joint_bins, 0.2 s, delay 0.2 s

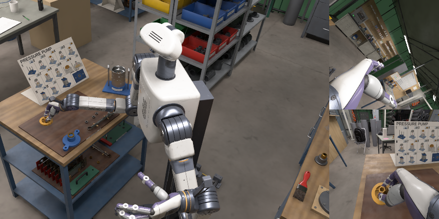R joints -2 17 9 99 -12 -59 88, 542 -436 102, 56 13 -82, 23 -97 0, 6, tips 15 31 124, 16 60 125, 6 44 70, -10 40 62, -20 39 55. L joints -9 29 88 133 98 -75 77, 292 478 592, 74 -65 16, -66 -75 3, 96, tips 15 12 123, 21 -106 124, 4 -106 125, -13 -107 122, -28 -104 102. Torso joints 903. Base. Camera 437 985 1324, -29 -72 -63, -95 29 11

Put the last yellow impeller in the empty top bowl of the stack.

110 137 146 146 144 118 120 0 128 128 128 128 128 128 128 128 127 128 129 127 128 129 127 128 128 128 128 128 128 128 255 128 128 128 128 128 128 128 128 128 128 128 128 128 128 128 128 128 128 128
